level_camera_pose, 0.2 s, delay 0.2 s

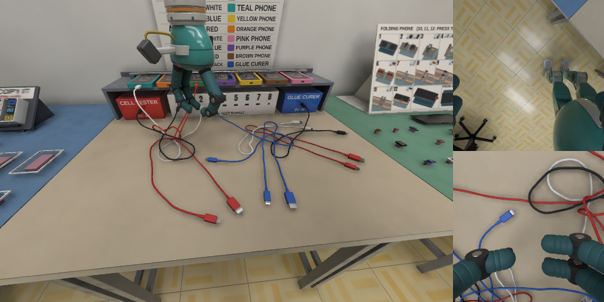R -59 142 303, 0 100 -1, -74 0 67, 22, tips 0 -20 129, 12 19 131, -12 19 130. L -401 -237 -157, 0 100 0, 70 0 72, 126, tips 0 75 145, 12 -74 147, -12 -74 147. Base. Head -46 39. Camera 253, 0 63 78, 100 0 0
R485536326500600499426500567022t500500500i500500500m500500500 L400441211500600500570500572126t500500500i500500500m500500500 B500500500 E500500

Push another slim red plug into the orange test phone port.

R490544300500600500479500598022i500499500 E501500
